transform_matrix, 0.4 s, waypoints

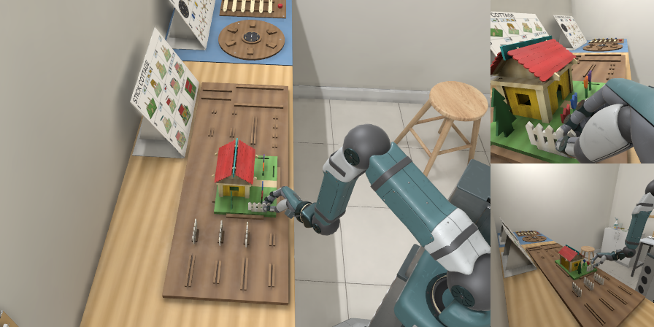R -59 -566 67, 34 -66 -67, -84 -54 11, 0, tips 16 38 124, 22 53 125, 5 52 125. Base. Camera 664 -138 1258, -53 -38 -76, -59 81 1
matrix: 0.431 -0.837 0.337 -0.059 -0.527 -0.537 -0.659 -0.566 0.732 0.106 -0.673 0.067; gripper: 0.000; thumb: 0.016 0.038 0.124; index: 0.022 0.053 0.125; middle: 0.005 0.052 0.125
base: 0.000 0.000 0.000

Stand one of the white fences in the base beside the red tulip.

matrix: 0.431 -0.839 0.332 -0.059 -0.529 -0.533 -0.661 -0.566 0.731 0.109 -0.673 0.064; thumb: 0.016 0.049 0.120; index: 0.021 0.047 0.122; middle: 0.004 0.047 0.123
